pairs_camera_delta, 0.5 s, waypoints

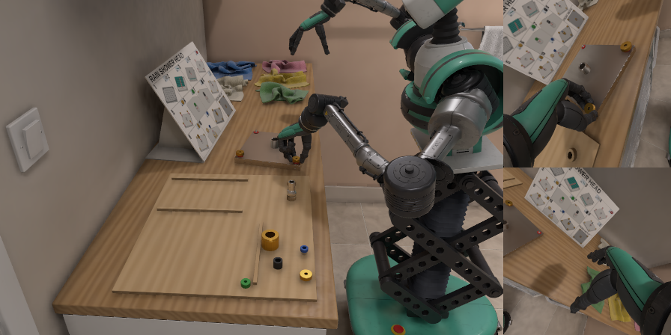R 201 -403 1494, 3 87 49, -99 -2 10, 96, tips 15 -12 123, 21 106 124, 4 106 125, -13 107 122, -28 104 102. L 130 -26 1247, 4 88 48, 68 33 -66, 13, tips 22 -34 123, 25 -64 125, 5 -60 123, -9 -40 62, -21 -40 56. Base. Camera 625, -3 -87 -49

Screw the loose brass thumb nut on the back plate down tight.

R: position x=+0 y=+0 z=+1 | L: position x=-3 y=-2 z=+1 rotation rx=+3.2 ry=+49.8 rz=+27.8 grip=-13 thumb thumb_x=+2 thumb_y=-22 thumb_z=-9 index index_x=-3 index_y=+13 index_z=-5 middle middle_x=+1 middle_y=+8 middle_z=-3 ring ring_x=-1 ring_y=+0 ring_z=-4 little little_x=+0 little_y=-1 little_z=-3 | base forward=+0 left=+0 turn_left=+0.0
